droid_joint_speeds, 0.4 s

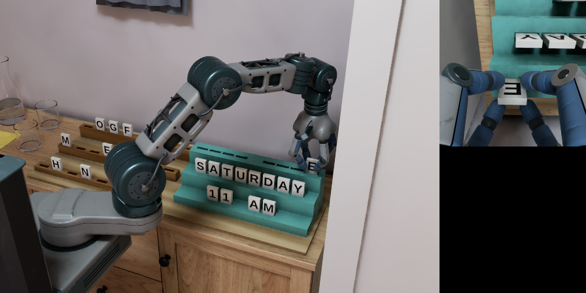R joints 68 -30 41 64 -7 71 -78, 525 -453 167, 7 -1 -100, 69 72 4, 33, tips 0 -26 157, 26 0 157, 0 26 157, -26 0 157. Torso joints 583. Base. Camera -654 -722 917, 78 36 -51, 42 -91 -1

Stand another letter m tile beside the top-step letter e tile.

[-0.02, 0.04, -0.03, -0.04, -0.03, 0.08, 0.02, 0.79, 0.000, 0.000, 0.000, 0.000, 0.000, 0.000, 0.000, 0.000, 0.000, 0.000, 0.000, 0.000, 0.000, 0.000, 0.000, 0.000]
